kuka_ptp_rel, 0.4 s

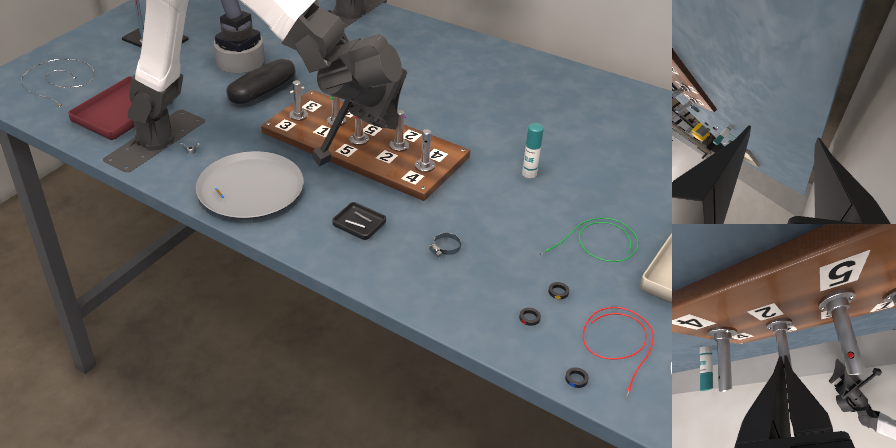R joints 13 17 106 29 42 -54, 444 -108 73, 15 79 -59, -98 18 0, 3. L joints -28 -5 116 56 53 -33, 331 349 107, 44 -44 -78, 26 89 -36, 75. Camera 1127 -1141 905, -47 60 -65, 80 60 -3

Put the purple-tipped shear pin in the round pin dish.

R: PTP_REL {A1 -2.34, A2 -1.05, A3 0.96, A4 2.35, A5 -0.21, A6 -1.88}
R: GRIP(1.6)
